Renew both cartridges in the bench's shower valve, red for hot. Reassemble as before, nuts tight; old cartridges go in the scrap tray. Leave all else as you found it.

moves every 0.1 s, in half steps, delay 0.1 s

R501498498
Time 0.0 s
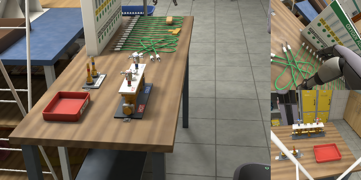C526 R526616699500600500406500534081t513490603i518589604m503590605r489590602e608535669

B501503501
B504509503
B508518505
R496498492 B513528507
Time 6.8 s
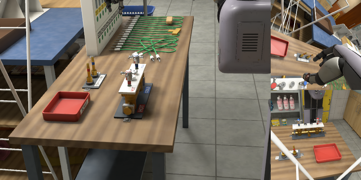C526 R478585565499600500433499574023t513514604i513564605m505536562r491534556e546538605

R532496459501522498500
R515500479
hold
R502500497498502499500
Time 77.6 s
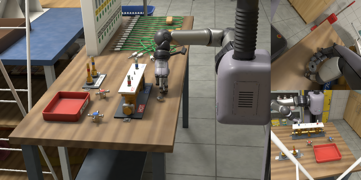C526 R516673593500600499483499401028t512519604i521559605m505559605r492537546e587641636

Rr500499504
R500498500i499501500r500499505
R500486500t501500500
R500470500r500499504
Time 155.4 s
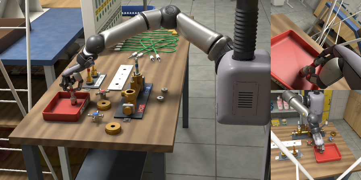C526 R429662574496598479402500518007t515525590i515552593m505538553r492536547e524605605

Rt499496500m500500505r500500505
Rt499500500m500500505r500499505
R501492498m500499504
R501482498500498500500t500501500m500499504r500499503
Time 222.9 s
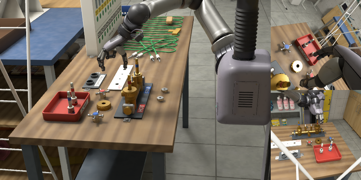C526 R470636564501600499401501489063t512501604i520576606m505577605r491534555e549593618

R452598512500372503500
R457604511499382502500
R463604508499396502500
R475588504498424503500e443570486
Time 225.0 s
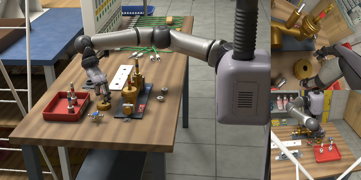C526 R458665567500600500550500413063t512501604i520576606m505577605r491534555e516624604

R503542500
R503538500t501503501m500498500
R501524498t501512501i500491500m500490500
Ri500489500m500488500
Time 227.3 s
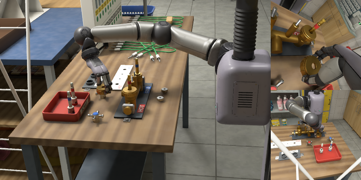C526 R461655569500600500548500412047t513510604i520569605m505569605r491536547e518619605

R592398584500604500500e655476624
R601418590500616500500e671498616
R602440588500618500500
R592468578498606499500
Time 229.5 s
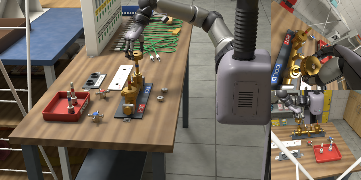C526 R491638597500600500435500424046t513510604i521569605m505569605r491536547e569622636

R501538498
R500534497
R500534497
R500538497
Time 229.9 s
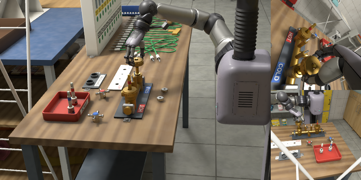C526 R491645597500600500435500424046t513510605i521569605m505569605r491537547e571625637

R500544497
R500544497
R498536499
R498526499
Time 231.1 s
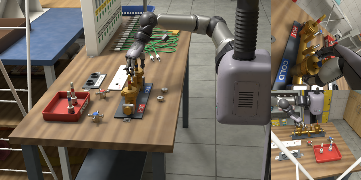C526 R490655597499600500435500424046t513510604i521569605m505569605r491537547e572628637

R500450500
R500442497
R501440496
R500440497
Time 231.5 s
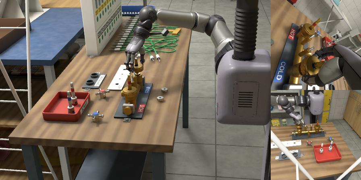C526 R490648597500600500435500424046t513510604i521569605m505569605r491537547e571625637

R500442497
R501446498
R500460497
hold
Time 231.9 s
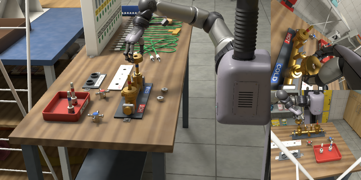C526 R490639597500600500435500424046t513510604i521569605m505569605r491537547e569623636

hold
hold
hold
R501502498
R504506498
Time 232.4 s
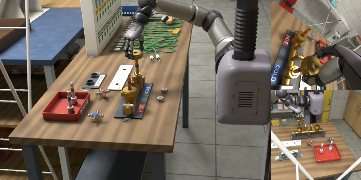C526 R490637597500600500435500424046t513510604i521569605m505569605r491537547e569621636

R504518498
R503530500
R501538498
R501538498
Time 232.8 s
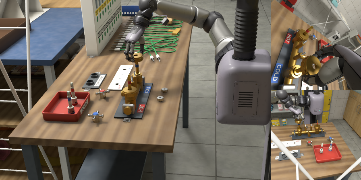C526 R491640597500600500435500424046t513510604i521569605m505569605r491537547e570623636

R500534497
R500534497
R500538497
R498544499
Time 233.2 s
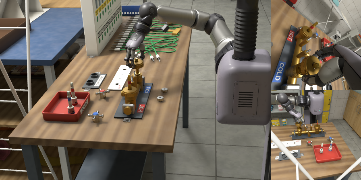C526 R491647597500600500435500424046t513510604i521569605m505569605r491537547e571625637

R498544499
R498536499
R501526498
R501518498t499517498i498495500m501489498
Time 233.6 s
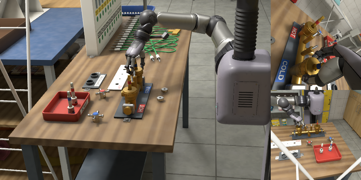C526 R490654597500600500435500424046t514510604i521567605m505569605r491537547e572627637

R500514500
hold
hold
hold
R498490499
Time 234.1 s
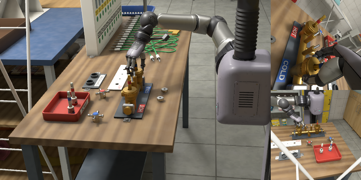C526 R491655597499600500435499424046t513510604i520568605m505569605r491537547e573628637

R498470499
R498454499
R500442497
R500440497
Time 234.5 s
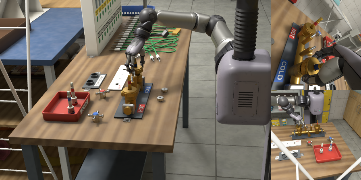C526 R490649597500600500435500424046t512510604i520568605m506569605r491537547e572626637

R500440497
R501440498
R501444498
R501460498
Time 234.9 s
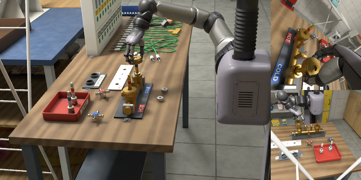C526 R490640597500600500435500424046t512510604i520568605m506569605r491537547e570623636

Re491498499
hold
hold
hold
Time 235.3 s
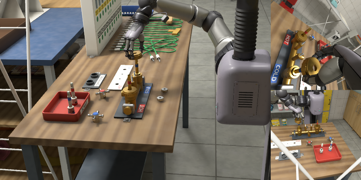C526 R490637597500600500435500424046t512510604i520568605m506569605r491537547e569622636

hold
hold
hold
hold
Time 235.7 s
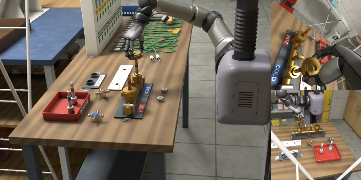C526 R490637597500600500435500424046t512510604i520568605m506569605r491537547e569622636

hold
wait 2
R502500494
R505504494
R505518494
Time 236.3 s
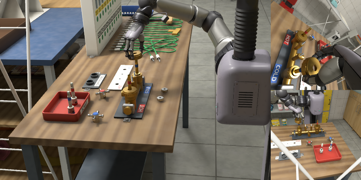C526 R491637597500600500435500424046t512510604i520568605m506569605r491537547e569622636

R504530495
R502538497
R500536497
R500534497
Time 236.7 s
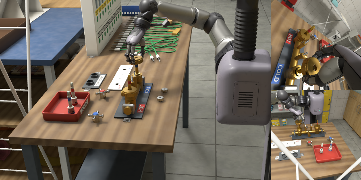C526 R491642597500600500435500424046t512510604i520568605m506569605r491537547e570624636

R500534497
R501540498
R498544499
R498542499
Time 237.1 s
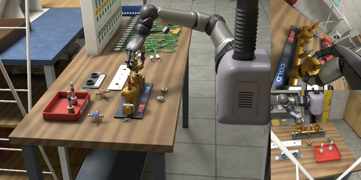C526 R491649596500600500435500424046t512510604i520568605m506569605r491537547e571626637

R498536499
R501526498t501517497i500495499m499489497
R501518498
R500510497
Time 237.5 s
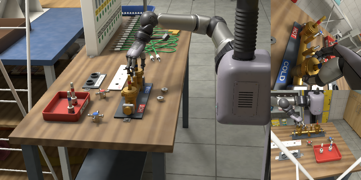C526 R491655597500600500435500424046t513510604i520567605m505569605r491537547e573628637

hold
hold
hold
hold
R497504498501548498500
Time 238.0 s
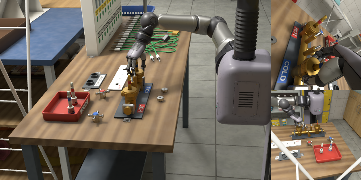C526 R491655596499600500435499424046t513509604i520567605m505568604r491537547e573628637

R497504498501596498500
R495504496501632498500
R494504498500642500500
R494502498500648500500
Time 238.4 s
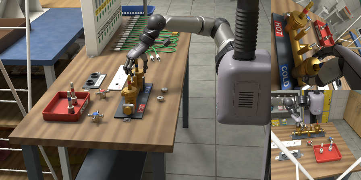C526 R491656596501600501403501476046t512510604i520567605m505569604r491537547e576630637

R493502500499652502500
R494502501499654502500e410438482
R495502504502654501500
R496502502502654501500
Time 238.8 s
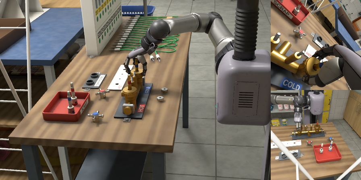C526 R490656596500600499414501551046t512510604i520567605m505569604r491537547e568623636

R496502502503654500500e389400435
R498504503503654500500e406382415
R500502503504654498500e424370396
R504502505504654498500e438378384
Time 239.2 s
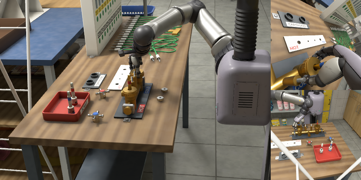C526 R489656597500600499485501599045t512510604i520567605m505569604r491537547e550608627

R504502505503656500500e448392377
R506502505503656500500e454412373
R506502502502656501500e455434374
R507502500502654501500e457454378
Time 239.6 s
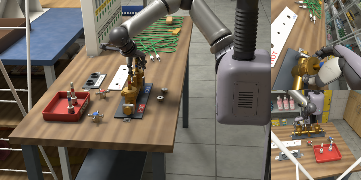C526 R490656598501600500568500573046t513510604i520567605m505569604r491537547e540589607

R507502500503650500500t500515499i499496500m500492499e453470370
R504500498502614501500t500506500i500498500m500497500e461484390
R500500497502560501500t500501500i500501500m500501500e474492420
R497496493500484503500t500499500i500503500m500503500e489488416
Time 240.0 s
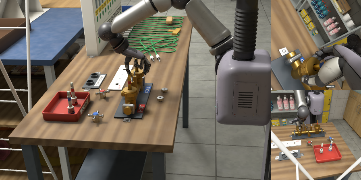C526 R491656598501600500600499503047t513508604i520567605m505569604r491537547e533582586

R499492492500418503500t500498500i500504500m500503500e508476400
R500486490502374501500t500496500i500505500m500504500e535462407
R500482493502356501500t500496500i500505500m500505500r500499503e562452438
R502484497501350498500t499497500m500504501r500498505e580448481
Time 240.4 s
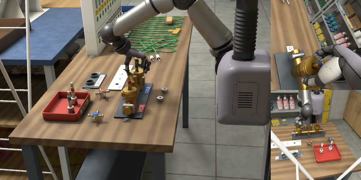C526 R490655597499600500583500556056t513505604i520573605m505574604r491536548e536577569

R501488498501350498500m500501501r500498506e593450508
R500492497500368500500r500499505e588460522
R500496497500392500500r500499503e576470525
R501498498500412500500e564480541
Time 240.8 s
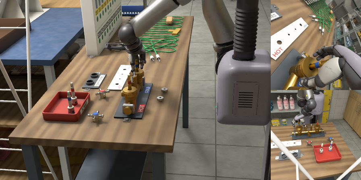C526 R490653597500600500517500598059t513504604i520575605m505575605r491534554e551569571

R501500498500420500500t500501500m501499500r500500501e559498607
R501500498498418499500e559530678
R498500499499414502500e558566717
R497498500500412503500e557598711
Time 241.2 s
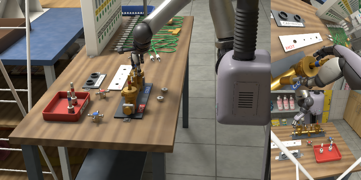C526 R491653597501600500475501597058t513504604i520575605m506574605r491534555e558569585

R497498500500404503500e560632694
R498498499499392502500e563666676
R498500499499380502500e562698653
R500502497499370502500e553720622
